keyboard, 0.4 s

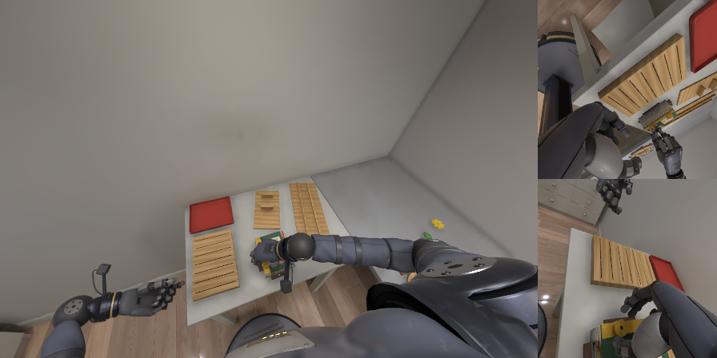R -13 683 213, 1 100 0, -96 1 28, 35, tips 15 22 124, 23 72 125, 6 72 125, -10 40 66, -21 39 59. L -284 619 137, 93 -17 31, -16 -99 -6, 19, tips 15 -23 124, 15 -71 125, 7 -43 74, -10 -40 66, -21 -39 59. Base. Camera 770, 0 74 68, 100 0 0

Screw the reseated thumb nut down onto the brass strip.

R> d1 r1 w1 q40 x1 L> x1
